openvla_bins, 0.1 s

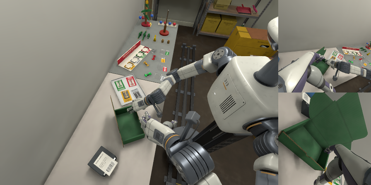R -13 117 892, -13 29 95, -95 25 -20, 96, tips 15 -10 124, 23 101 125, 6 103 125, -10 40 67, -21 39 61. L 84 105 517, 28 -13 95, 95 21 -25, 96, tips 15 12 123, 21 -106 124, 4 -106 125, -13 -107 122, -28 -104 102. Base. Camera 909, 2 -59 -81

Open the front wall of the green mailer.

129 132 125 128 128 128 196 128 131 128 128 126 128 128 126 128 128 128 128 128 128 128 128 128 128 128 128 128 255 128 128 128 128 128 128 128 128 128 128 128 128 128 128 128 128 128 128
